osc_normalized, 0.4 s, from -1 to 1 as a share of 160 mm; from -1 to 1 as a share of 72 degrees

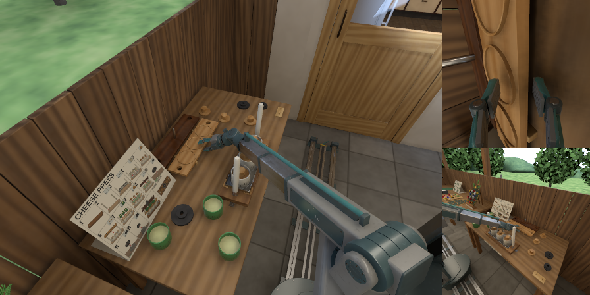R 772 -512 38, 82 0 -58, -58 0 -82, 44. Base. Camera 329 331 1030, 25 -64 -73, -93 -36 -1

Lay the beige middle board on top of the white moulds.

[0.053, -0.002, 0.023, -0.002, -0.011, 0.000, 0.07, 0.000, 0.000, 0.000]
